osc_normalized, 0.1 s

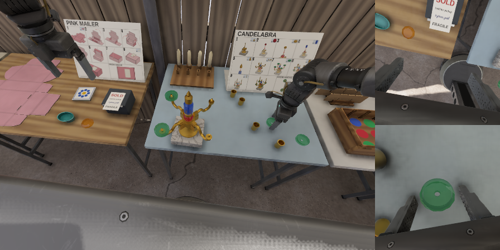R 588 -361 19, -1 0 -100, 95 -31 0, 71. L 474 421 314, 0 0 -100, 0 -100 0, 110. Base. Camera 120 8 633, 54 7 -84, 12 -99 0

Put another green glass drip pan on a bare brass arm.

[0.000, 0.000, -0.004, -0.001, 0.005, -0.001, 0.41, 0.000, 0.000, 0.000, 0.000, 0.000, 0.000, -1.00, 0.000, 0.000, 0.000]
